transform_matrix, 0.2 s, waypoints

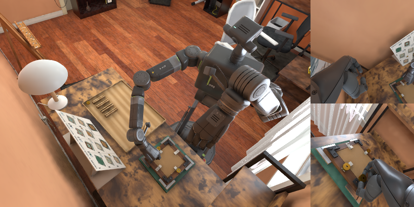R 521 -131 62, 0 0 -100, -7 100 0, 10, tips 18 29 107, 18 63 108, 7 45 63, -10 43 56, -22 42 51. L 581 34 621, 0 0 -100, -97 25 0, 6, tips 17 -32 106, 18 -62 108, 6 -43 74, -10 -41 66, -22 -39 59. Base. Camera 893 35 1145, -53 -27 -81, -56 82 8
right matrix: -0.997 -0.074 -0.004 0.521 -0.074 0.997 0.004 -0.131 0.003 0.004 -1.000 0.062; gripper: 0.010; thumb: 0.018 0.029 0.107; index: 0.018 0.063 0.108; middle: 0.007 0.045 0.063; ring: -0.010 0.043 0.056; little: -0.022 0.042 0.051
left matrix: -0.249 -0.969 0.001 0.581 -0.969 0.249 0.004 0.034 -0.004 0.000 -1.000 0.621; gripper: 0.006; thumb: 0.017 -0.032 0.106; index: 0.018 -0.062 0.108; middle: 0.006 -0.043 0.074; ring: -0.010 -0.041 0.066; little: -0.022 -0.039 0.059
base: 0.000 0.000 0.000

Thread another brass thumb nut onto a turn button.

right matrix: -0.996 -0.089 0.002 0.548 -0.089 0.996 0.003 -0.083 -0.002 0.003 -1.000 0.062; gripper: 0.000; thumb: 0.018 0.033 0.105; index: 0.019 0.057 0.105; ring: -0.011 0.043 0.056; little: -0.021 0.041 0.052
left thumb: 0.017 -0.032 0.107; index: 0.017 -0.062 0.108; little: -0.021 -0.039 0.059
